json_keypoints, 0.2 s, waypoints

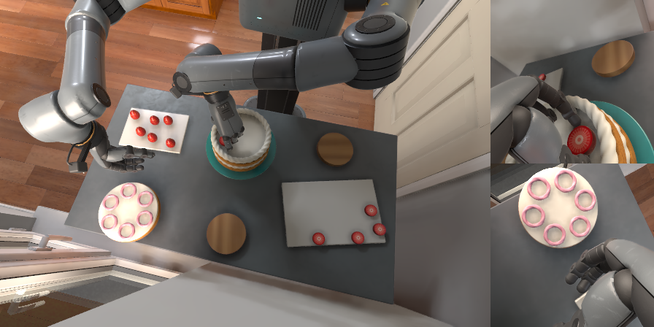R 577 -260 1027, -32 67 -67, 28 -61 -74, 49, tips 17 14 124, 27 80 124, 6 80 124, -16 80 121. L 436 -86 964, 0 0 -100, -70 -72 0, 21, tips 16 -20 123, 26 -71 125, 6 -45 66, -13 -42 58. Base. Camera 710 49 1614, -31 -9 -95, -27 96 0
{"right": {"points": [615.1, -341.0, 1107.0, 567.1, -239.3, 1052.7, 586.4, -281.2, 1001.2], "thumb": [16.6, 14.0, 123.7], "index": [26.6, 79.7, 124.2], "middle": [5.6, 79.6, 124.3], "ring": [-15.6, 80.2, 120.9]}, "left": {"points": [436.4, -86.4, 1083.6, 421.6, -101.1, 963.7, 450.2, -71.6, 963.6], "thumb": [16.1, -20.0, 123.3], "index": [25.7, -70.6, 124.6], "middle": [5.6, -44.7, 65.6], "ring": [-13.4, -42.1, 58.4]}, "base": [0.0, 0.0, 0.000]}

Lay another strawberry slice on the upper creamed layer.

{"right": {"points": [615.1, -340.7, 1107.2, 567.1, -239.3, 1052.6, 586.4, -280.8, 1001.6], "thumb": [16.8, 14.1, 123.7], "index": [26.8, 79.5, 124.2], "middle": [5.6, 79.5, 124.3], "ring": [-15.9, 79.9, 120.8]}, "left": {"points": [436.7, -86.5, 1097.5, 416.6, -106.7, 977.6, 455.6, -66.4, 977.4], "thumb": [16.9, -10.2, 123.3], "index": [27.5, -82.7, 124.6], "middle": [5.6, -44.7, 71.6], "ring": [-13.5, -41.1, 63.4]}}
